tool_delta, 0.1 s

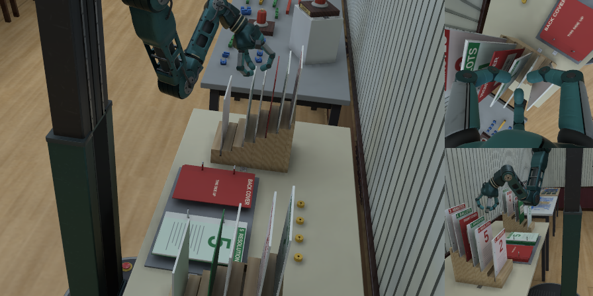R 154 797 1582, 32 95 -7, -93 32 16, 30, tips 0 -23 136, 20 12 136, -20 12 137. Base. Camera 1900, 3 57 82, 100 -6 0

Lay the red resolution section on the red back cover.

R446512501513498498501t500499500i500499500m500500500 B500500500
